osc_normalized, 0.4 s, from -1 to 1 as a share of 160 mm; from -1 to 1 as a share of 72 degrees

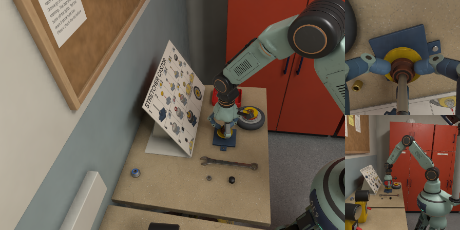R 304 -359 50, 0 -1 -100, 91 41 0, 34, tips 0 -25 132, 21 13 133, -21 13 133. Base. Camera 522 332 886, -2 -70 -71, -98 14 -11

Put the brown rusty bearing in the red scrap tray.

[0.000, 0.000, 0.000, 0.000, 0.000, 0.000, 0.81, 0.000, 0.022, 0.000, -0.019, -0.014, -0.004, 0.021, -0.015, -0.004, 0.000, 0.000, 0.000]
